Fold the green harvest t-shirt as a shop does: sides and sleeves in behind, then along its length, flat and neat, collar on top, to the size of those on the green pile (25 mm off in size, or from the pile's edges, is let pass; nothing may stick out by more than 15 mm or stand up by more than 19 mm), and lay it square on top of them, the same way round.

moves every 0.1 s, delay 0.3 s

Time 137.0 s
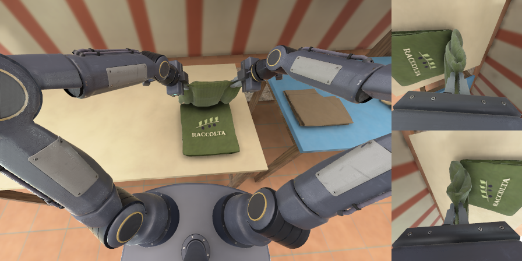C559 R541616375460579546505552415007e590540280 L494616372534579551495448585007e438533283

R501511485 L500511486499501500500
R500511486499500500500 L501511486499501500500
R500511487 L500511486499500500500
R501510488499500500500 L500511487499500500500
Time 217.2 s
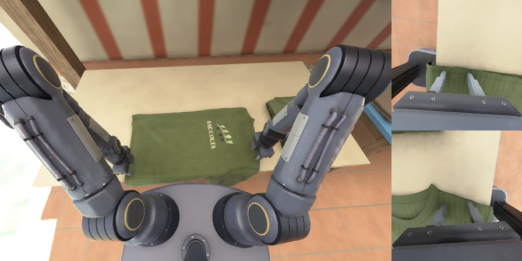C559 R577683326500600500512500401050e571548307 L426683309500600500488500599050e428546302

R500502499500500500492 L500501500500500499492
R500502500 L500501501
R499501502500500500490 L499501502500500500490
L500501502
R500502502500500500490 L500501502500500500492
R500502502 L500501503
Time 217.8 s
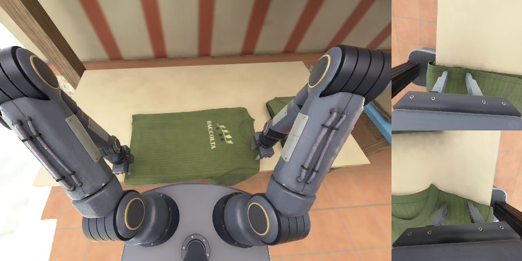C559 R577683326500600500512500401044e571548307 L425683309500600500488500599040e427546302

R500501503500500500494 L500502502500500500496
R500501503 L499502503
R500502503500500500496 L499501503500500500494
R500502503 L500501503
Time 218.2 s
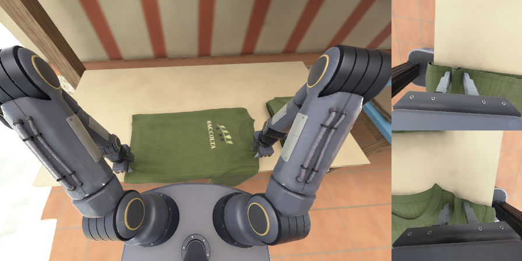C559 R577683328500600500512500401028e570548308 L425683310500600500488500599028e427546302

R500501502501500500494 L500501502501500500496
R500501503 L500502503
R500501502500500500495 L499501502500500500494
R500501503 L499501503
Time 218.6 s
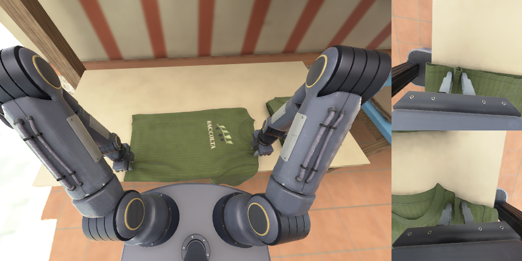C559 R577683329500600500512500401019e570549308 L425683311500600500488500599019e427546302

R500501503500500500495 L500502503500500500496
R500502503 L500501503
R500502502500500500495 L500501503500500500495
R500501503 L500502503500500500495
